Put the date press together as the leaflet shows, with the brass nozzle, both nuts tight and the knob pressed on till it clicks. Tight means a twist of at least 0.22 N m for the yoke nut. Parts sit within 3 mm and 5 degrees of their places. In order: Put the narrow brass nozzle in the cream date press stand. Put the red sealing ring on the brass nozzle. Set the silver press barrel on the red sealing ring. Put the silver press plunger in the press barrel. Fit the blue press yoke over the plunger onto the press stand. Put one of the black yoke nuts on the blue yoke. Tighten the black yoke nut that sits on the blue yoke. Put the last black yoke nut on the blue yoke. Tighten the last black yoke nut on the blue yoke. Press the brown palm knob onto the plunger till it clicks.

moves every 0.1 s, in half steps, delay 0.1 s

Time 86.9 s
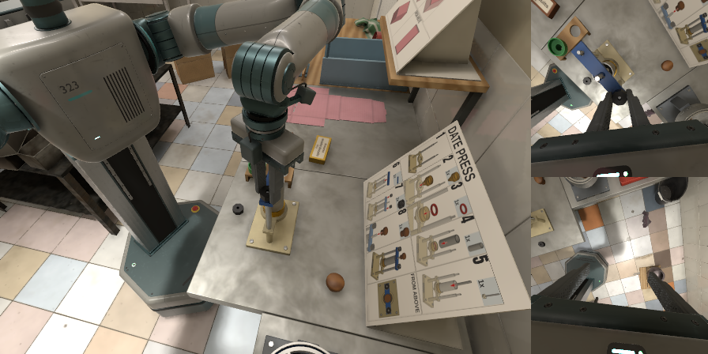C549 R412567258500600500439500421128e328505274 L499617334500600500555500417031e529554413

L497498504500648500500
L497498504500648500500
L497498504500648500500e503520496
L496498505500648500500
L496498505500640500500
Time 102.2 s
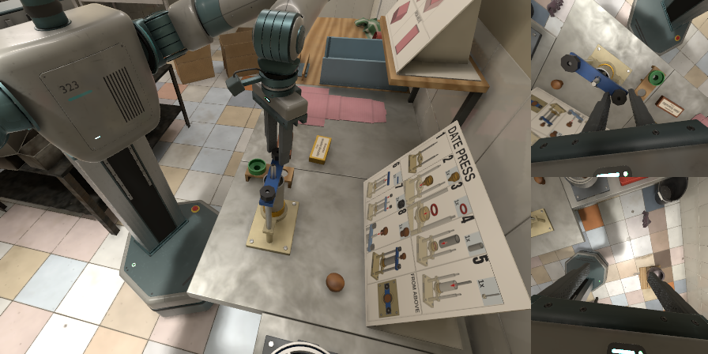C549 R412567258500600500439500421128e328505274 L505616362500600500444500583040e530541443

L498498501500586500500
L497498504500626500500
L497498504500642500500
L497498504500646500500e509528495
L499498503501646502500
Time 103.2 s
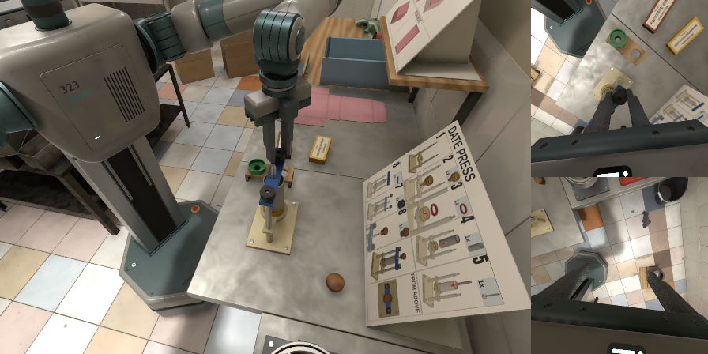C549 R412567258500600500439500421128e328505274 L505616362500600500594500535031e532551442

L498498501500646500500e504522491
L498498501500646500500
L496498502500646500500
L496498502501648502500
L496498502501648502500e504522495
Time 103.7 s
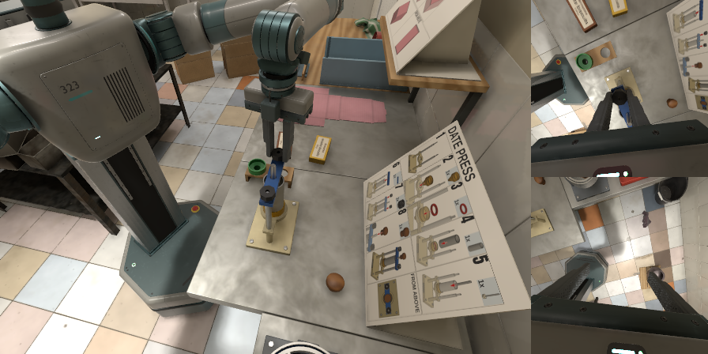C549 R412567258500600500439500421128e328505274 L505616362501600500583499445031e533554442

L496498502500648500500
L496498502502646499500
L496498502502646499500
L496498502502646499500e503518494
L496498502502648499500
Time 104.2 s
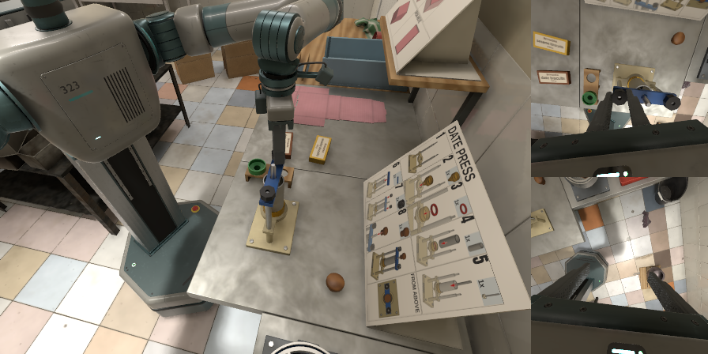C549 R412567258500600500439500421128e328505274 L505616362501600499484499401031e534560441

L496498502502648499500
L496498502502648499500
L496498502502646499500e502518492
L496498502502646499500
L497498504502640499500
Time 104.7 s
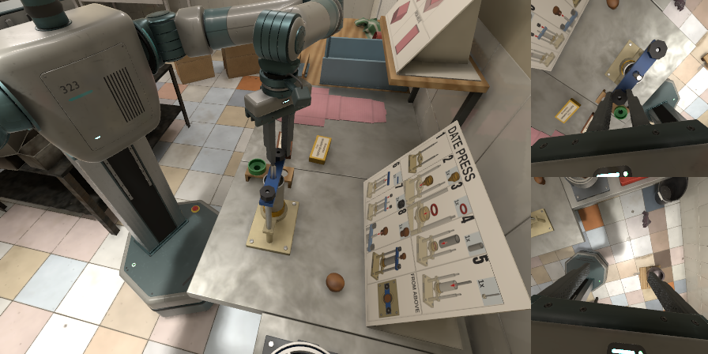C549 R412567258500600500439500421128e328505274 L505616362500600499411500455031e535564440

L497498504502602499500
hold
hold
L497498504500506500500
hold
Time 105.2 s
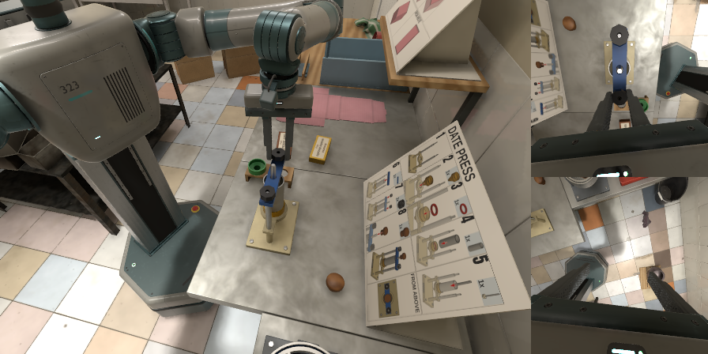C549 R412567258500600500439500421128e328505274 L505616362500600499400500509031e535566440

hold
hold
L497498504500494500514
L497498504500480500510
L499498503500442500500
L499500503501402502500e497484499
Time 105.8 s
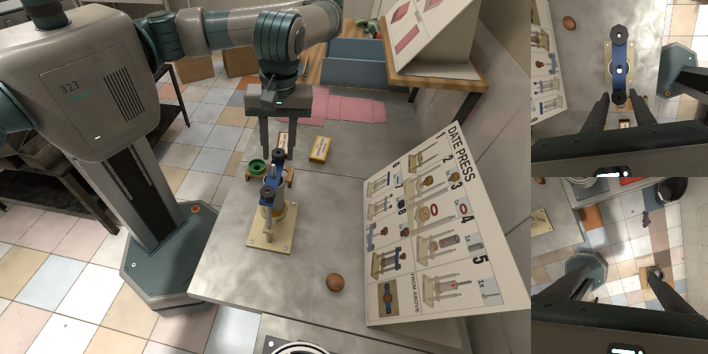C549 R412567258500600500439500421128e328505274 L505616362500600499400500503041e535566440

L499500503501372502500
L499498503501358502500
L498498501500354500500
L498498501500354500500e497478504
L498498501500354500500
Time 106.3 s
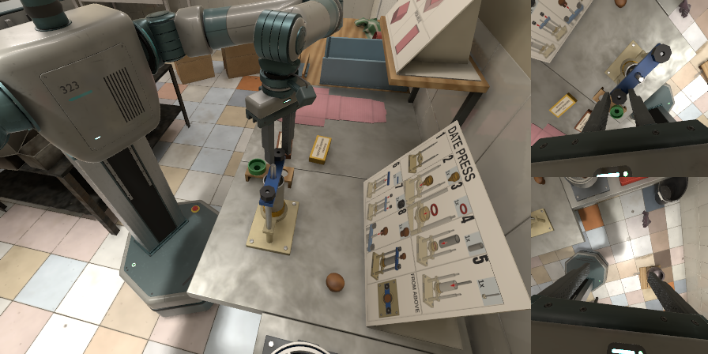C549 R412567258500600500439500421128e328505274 L505616362499600500429499430041e535563441

L499498503500354500500
L499498503500352500500
L499498503498352501500e497480506
L498498501498352501500
L499498503498354501500
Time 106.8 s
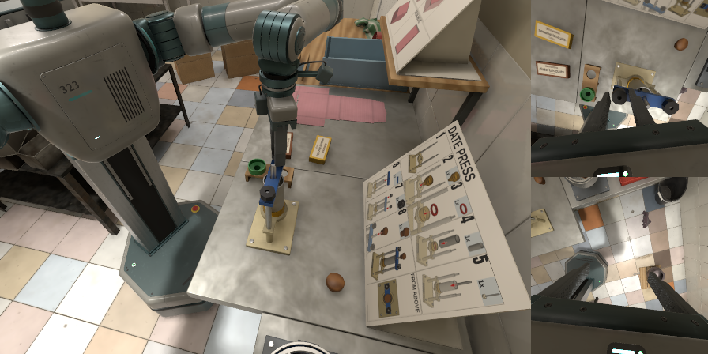C549 R412567258500600500439500421128e328505274 L505616362500600499535499406041e534558442

L499498503499354503500e496478505
L499498503498354501500
L499498503500354500500
L498498501500354500500e495476498
L498498501501354502500
